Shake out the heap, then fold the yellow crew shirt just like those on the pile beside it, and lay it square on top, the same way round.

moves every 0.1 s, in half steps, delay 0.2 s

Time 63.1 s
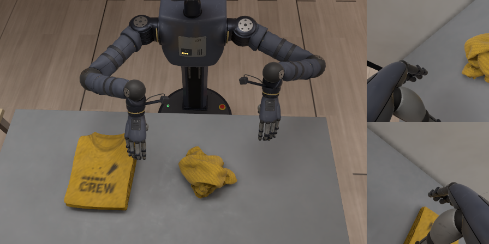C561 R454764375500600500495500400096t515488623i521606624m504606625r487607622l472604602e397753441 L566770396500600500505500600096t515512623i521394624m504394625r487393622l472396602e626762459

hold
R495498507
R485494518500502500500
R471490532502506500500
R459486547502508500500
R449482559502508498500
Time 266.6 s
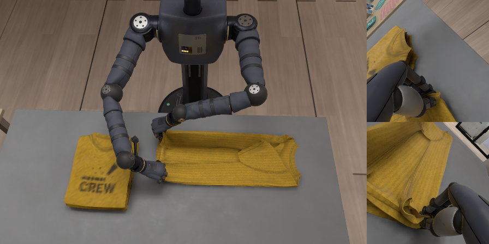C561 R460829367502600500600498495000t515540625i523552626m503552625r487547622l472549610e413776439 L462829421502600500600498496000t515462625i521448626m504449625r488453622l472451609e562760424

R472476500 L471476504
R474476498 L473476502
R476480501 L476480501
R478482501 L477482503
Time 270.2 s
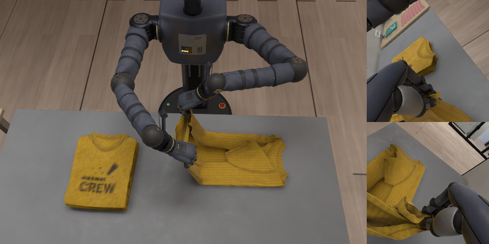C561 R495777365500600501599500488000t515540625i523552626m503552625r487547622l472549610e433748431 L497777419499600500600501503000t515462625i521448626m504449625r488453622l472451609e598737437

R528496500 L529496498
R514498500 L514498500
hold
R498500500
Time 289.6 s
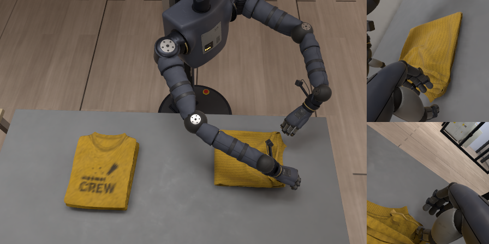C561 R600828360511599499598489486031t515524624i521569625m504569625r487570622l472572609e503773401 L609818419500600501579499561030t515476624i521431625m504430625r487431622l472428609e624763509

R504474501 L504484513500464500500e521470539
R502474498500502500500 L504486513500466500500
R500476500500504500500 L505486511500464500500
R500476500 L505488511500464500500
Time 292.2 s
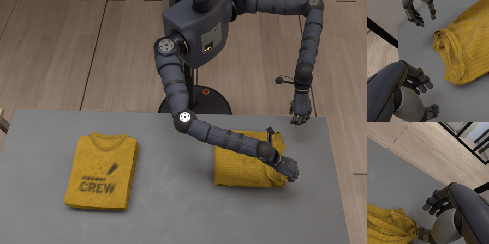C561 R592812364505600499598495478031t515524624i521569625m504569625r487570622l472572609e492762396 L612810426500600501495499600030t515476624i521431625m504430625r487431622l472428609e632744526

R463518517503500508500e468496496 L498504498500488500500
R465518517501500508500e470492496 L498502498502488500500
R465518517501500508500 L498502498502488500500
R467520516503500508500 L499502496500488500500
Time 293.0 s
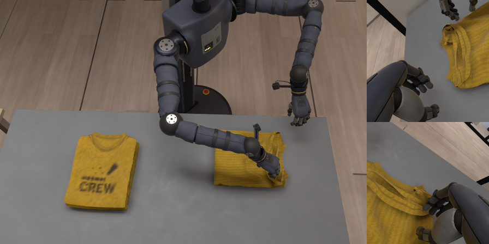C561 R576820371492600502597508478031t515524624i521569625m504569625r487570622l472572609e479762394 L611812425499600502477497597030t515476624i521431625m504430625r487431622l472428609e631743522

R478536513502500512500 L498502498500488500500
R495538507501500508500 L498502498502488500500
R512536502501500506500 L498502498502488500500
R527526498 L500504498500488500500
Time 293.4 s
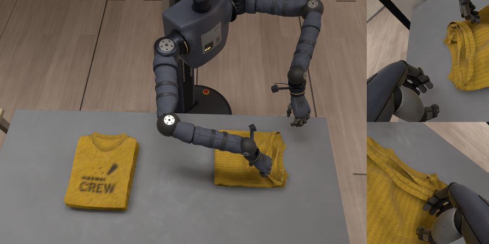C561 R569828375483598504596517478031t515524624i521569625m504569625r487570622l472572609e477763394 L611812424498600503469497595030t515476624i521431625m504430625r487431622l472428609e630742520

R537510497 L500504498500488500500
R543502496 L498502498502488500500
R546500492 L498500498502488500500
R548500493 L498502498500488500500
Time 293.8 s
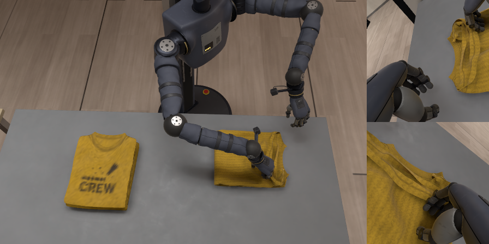C561 R574833374480598505596520479031t515524624i521569625m504569625r487570622l472572609e484766395 L611813424497600504460496591030t515476624i521431625m504430625r487431622l472428609e629742518

R548500493 L499504496500490500500
R548500493e552498517 L498504498502490500500
R546500492e552498519 L498502498502488500500
R540494488498500498500e546500519 L498502498500488500500
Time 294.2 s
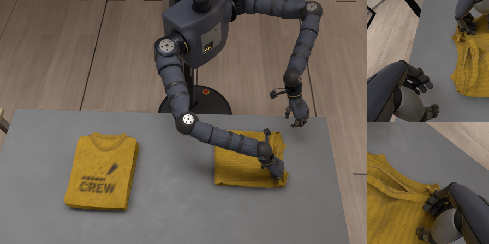C561 R584833373480598505595520478030t515524624i521569625m504569625r487570622l472572609e496768397 L610813423497600504452495588030t515476624i521431625m504430625r487431622l472428609e628742516

R534488485e538500519 L498502498500488500500
R529476478499500496500i500501501e538494516 L498502498502488500500
R524468475499500494500i500501500e529490512 L498502498502488500500
R516462474499500494500e523484507 L498502498500488500500
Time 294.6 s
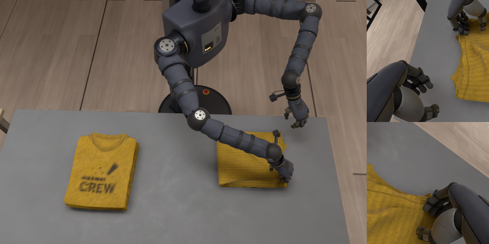C561 R593832370481598505596520478030t515524624i521569625m504569625r487570622l472572609e507767402 L610814422496600504444494583030t515476624i521431625m504430625r487431622l472428609e627742514

R511462477499500496500 L498502498500488500500
R507466479499500496500 L498502498502490500500
R505470482499500496500 L498502498502492500500
R502476486 L498502498500494500500
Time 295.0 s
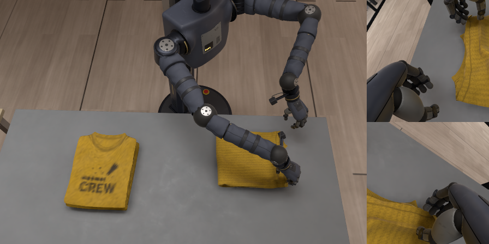C561 R598825365485599504596516478031t515524624i521570625m504569625r487570622l472572609e513764404 L610815422495600505436493577030t515476624i521431625m504430625r487431622l472428609e625742512

R499484490498500498500 L498502500500496500500
R501492496
hold
R500498500
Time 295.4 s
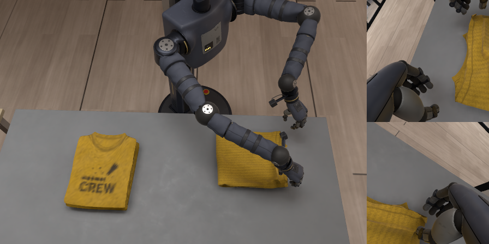C561 R598819361487599503597513478031t515524624i521570625m504569625r487570622l472572609e514762404 L609815422495600505433493574030t515476624i521431625m504430625r487431622l472428609e624742510

hold
L500498500500498500500
R496502501 L498498500500494502500
R492504501 L496500497498490502500
R488506502502500502500 L493502495495484503500
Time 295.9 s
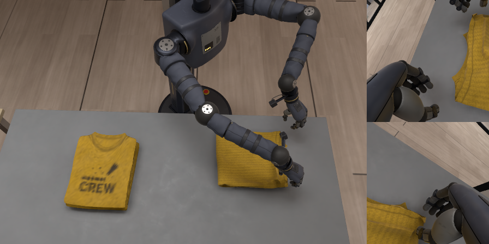C561 R598819361487599503597513478031t515524624i521570625m504569625r487570622l472572609e514762404 L609815422495600505432493573030t515476624i521431625m504430625r487431622l472428609e624742510

R486506502 L489502494495478505500e492500487
R483508504 L487504494495472507500e488500482
R479512503500500502500 L485504494495468507500
R481514503 L481508493495468507500
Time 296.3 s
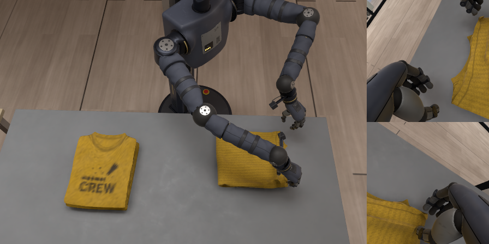C561 R596820362486599503597514479031t515524624i521570625m504569625r487570622l472572609e511763403 L608815421491600502424492565030t515476624i521431625m504430625r487431622l472428609e623743508

R484512502502500502500 L481510491493468507500
R488514502501500504500 L479512491493468507500
R488514502 L479512491495468507500
R490516503 L479514491495468507500
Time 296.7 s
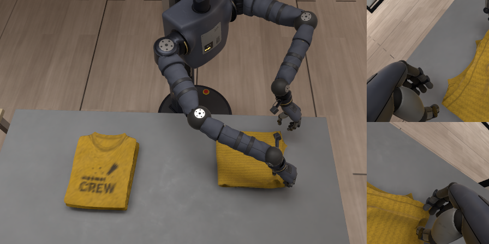C561 R592823362485599504596515479031t515524624i521570625m504569625r487570622l472572609e506764401 L604817419486599494411490545030t515476624i521431625m504430625r487431622l472428609e621745504

R490516501 L477516493493468509500e483510477
R490518501 L475518490493468509500e483512479
R490520503 L477518491495470507500
R492522503 L473526490497482504500
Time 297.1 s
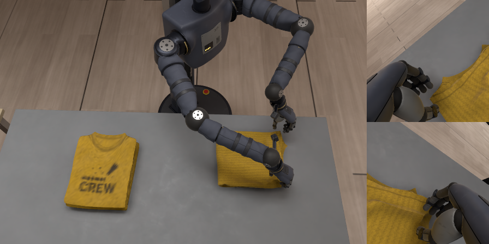C561 R590826362484599504596517479031t515524624i521570625m504569625r487570622l472572609e504765400 L599820416482597486404485522030t515476624i521431625m504430625r487431622l472428609e617748499

R494520501 L473534488
R496518501 L475540488
R498518502 L477540491500500500500
R498514500 L481534493
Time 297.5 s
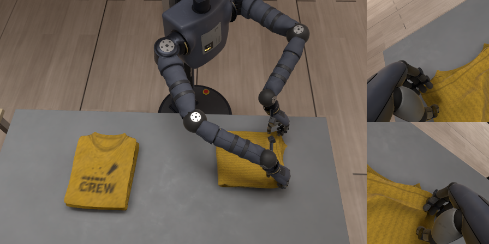C561 R588831363484599504596517479031t515524624i521570625m504569625r487570622l472572609e502768400 L593826414481596481402483508030t515476624i521431625m504430625r487431622l472428609e613753494

R498510500 L486524496
R494504501 L490512499
R490502503 L490504501
R482500501e481492491 L486500500
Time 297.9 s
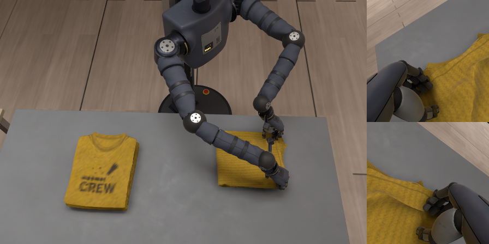C561 R587834363484599504596517479031t515524624i521570625m504569625r487570622l472572609e502770400 L589833412481596481402483508030t515476624i521431625m504430625r487431622l472428609e609758491

R476500501i500500501 L482500499
R473500502 L482500501
R473502502i500499500 L482500501
R480500501 L484500500
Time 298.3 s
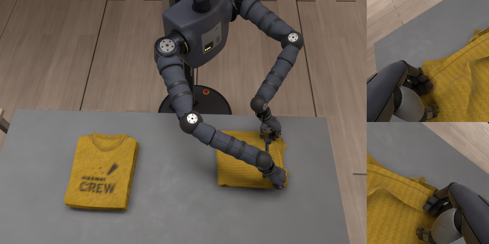C561 R584834363484599504596517479031t515524624i521570625m504569625r487570622l472572609e497768398 L586834412481596481402483508030t515476624i521431625m504430625r487431622l472428609e608758490

R486498502 L488498500
R494490501 L496490501
R500478500 L502480502
R506466499 L505470505e507476505
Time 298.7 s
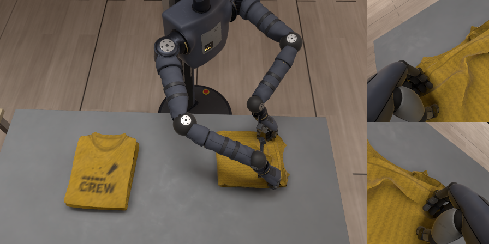C561 R579834363484599504596517479030t515524624i521569625m504569625r487570622l472572609e492768397 L582834412481596481402483508030t515476624i521431625m504430625r487431622l472428609e607759489

R512460500 L509464505e509472505
R518470499 L514470504
R523480497 L518480503
R531488496 L528488502
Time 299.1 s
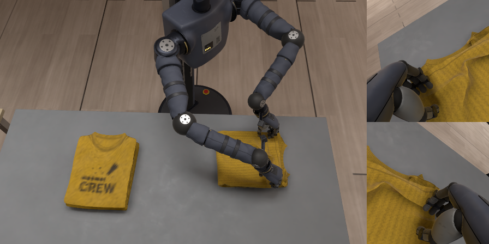C561 R580828363484599504596517479030t515524624i521569625m504569625r487570622l472572609e492766396 L583828413481596480402483508030t515476624i521431625m504430625r487431622l472428609e608754490

R537492495 L536490501
R545494494 L542492502
R549494495 L546494503
R543496498 L540498502
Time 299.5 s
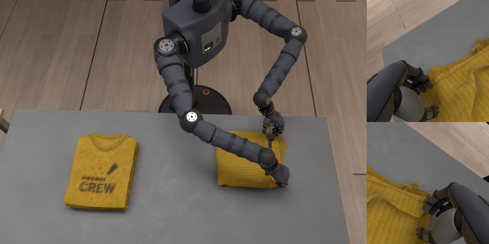C561 R586825362484599504596517479030t515524624i521569625m504569625r487570622l472572609e500765398 L589825413481596481402482508030t515476624i521431625m504430625r487431622l472428609e611752493

R531498498 L528500502
R514500498 L512500502
R504500499
L500500500
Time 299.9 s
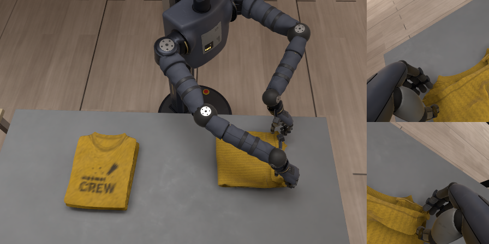C561 R596824362484599504596517479030t515524624i521569625m504569625r487570622l472572609e513765404 L598824414481596481402482508030t515476624i521431625m504430625r487431622l472428609e615752496

L500500500
R500498500 L500500500
R496498497 L496500497 B500500502
R493500495 L495500495 B500500505
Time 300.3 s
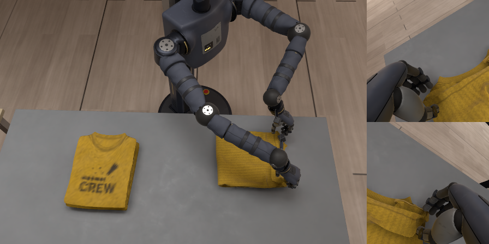C561 R596824361484599504596517479030t515524624i521569625m504569625r487570622l472572609e514765405 L598824413481596481402483508030t515476624i521431625m504430625r487431622l472428609e615752496

R489500494500502500500 L493500495500502500500 B500500509
R487500494 L491500493 B500500513
R483500490500504500500 L489500490498504500500 B500500516
R476500486500504500500 L484498488500504500500e488492488 B500500518
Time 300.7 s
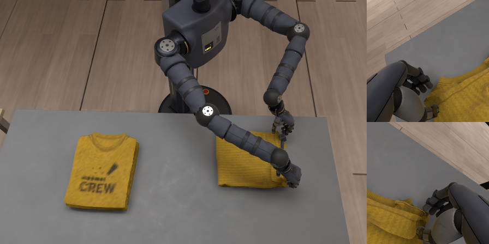C561 R597824362484599504596517480030t515524624i521569625m504569625r487570622l472572609e514765404 L599824414481596480402483507030t515476624i521431625m504430625r487431622l472428609e614753497

R466500481500506500500 L478498483500506500500 B500500519
R461500478500506500500 L473498476500506500500 B500500520
R457500476500508500500 L469500473500508500500 B500500521
R457500476500508500500e455490477 L471500474500508500500 B500500522
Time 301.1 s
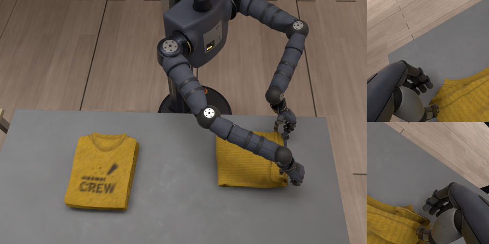C561 R601824364484599503597517481030t515524624i521569625m504569625r487570622l472572609e515765402 L601824416482596480402483505030t515476624i521431625m504430625r487431622l472428609e613752500

R457500476500508500500 L471500476500508500500 B500500521
R457498474500508500500 L471500474498508500500 B500500520
R455498473502508500500 L469500473498508500500 B500500517
R457500476502506500500 L471500474500506500500 B500500515
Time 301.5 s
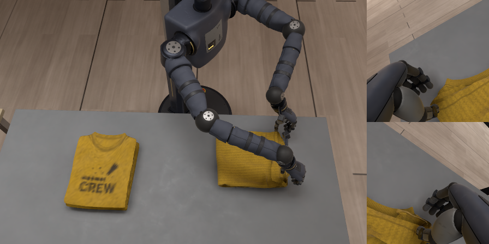C561 R602824365484599503597516482030t515524624i521569625m504569625r487570622l472572609e514763398 L602824417482596480402482505030t515476624i521431625m504430625r487431622l472428609e610753502

R461500476500506500500 L473500476500506500500 B500500512
R468500481500506500500 L478500481500506500500e482496481 B500500509
R474498484500504500500 L482498485500504500500 B500500505
R478498487500504500500 L486498488500504500500
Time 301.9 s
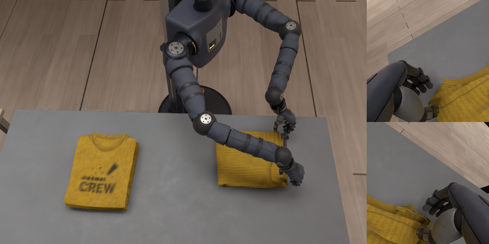C561 R600824363484599503597516481030t515524624i521569625m504569625r487570622l472572609e511763394 L601824416482596480402482506030t515476624i521431625m504430625r487431622l472428609e607755503

R483500490 L487500490
R487500494500502500500 L493500493500502500500
R492500497 L494500497
L496500499
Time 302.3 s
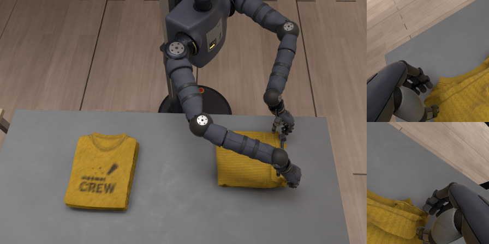C561 R596824361484599504596516479030t515524624i521569625m504569625r487570622l472572609e508763393 L598824414481596480402482507030t515476624i521431625m504430625r487431622l472428609e604754501

hold
hold
R504504501t500495500i500506500m500505500r500505500l500505500 L504504501502500500500t500505500i500495500m500495500r500494500l501495500
R508508501t500491500i500510500m500509500r500509500l500508500 L508508501504500501500t500509500i500491500m500491500r500490500l501491500e498518498
R512514500500500502500 L512512500506500501500e496524497
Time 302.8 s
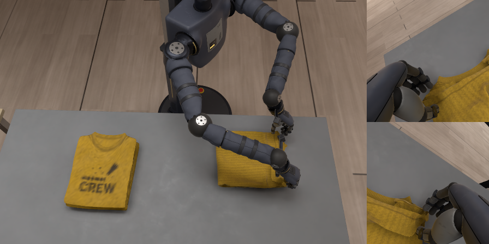C561 R596824361484599504596516479030t515524624i521569625m504569625r487570622l472572609e507763393 L598824413481596481402482508030t515476624i521431625m504430625r487431622l472428609e604755501

R514518500l500505500 L516516500506500501500e495520495
R514520500500500502500i500501500l500502500 L514520500508500501500r500499500e492524497
R512520502500500502500 L512520500508500499500e487526490
R508520501500500502500 L508522499508500499500e487524494
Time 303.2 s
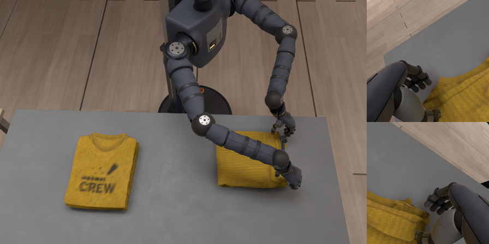C561 R598827361483598504596517479048t515516624i521578625m504578626r487578622l472580609e511765394 L600827413481597485402481507047t515484624i521422625m504422625r487421622l473420609e603758500

R504520501 L504520499506500501500e487522492
R500522500 L500524502e492524497
R500522500 L500522502e496524499
R500524500 L500524500e495526503
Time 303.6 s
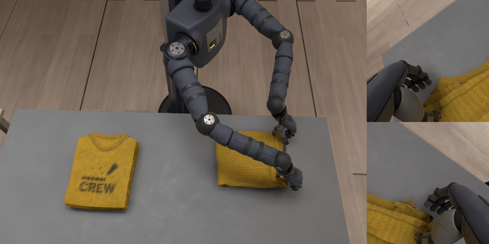C561 R600832361482598504596519479048t515515624i521578625m504578626r487578622l472581609e514767396 L602831413480598490402481506048t515485624i521422625m504421625r487421622l473419609e600764498

R500522500 L500524500e494522499
R500518500 L498518500e496518501
R498512500 L498512500e496516501
R498506500
